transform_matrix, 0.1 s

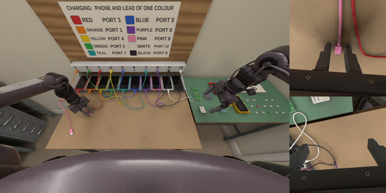R 410 -360 177, 3 25 -97, -99 12 0, 110. L 418 388 15, -22 -32 -92, 82 -58 0, 24. Base. Head 0 55. Camera 126 0 637, 57 0 -82, 0 -100 0
right matrix: -0.121 -0.992 0.028 0.410 -0.961 0.124 0.246 -0.360 -0.247 0.003 -0.969 0.177; gripper: 0.110
left matrix: 0.534 0.816 -0.222 0.418 0.751 -0.578 -0.318 0.388 -0.388 0.003 -0.922 0.015; gripper: 0.024
base: 0.000 0.000 0.000
head: -0.002 0.961

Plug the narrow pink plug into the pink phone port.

right matrix: -0.123 -0.992 0.027 0.410 -0.961 0.126 0.248 -0.360 -0.249 0.004 -0.968 0.177
left matrix: 0.534 0.816 -0.221 0.418 0.751 -0.578 -0.320 0.388 -0.388 0.005 -0.921 0.013; gripper: 0.000
base: 0.000 0.000 -0.001
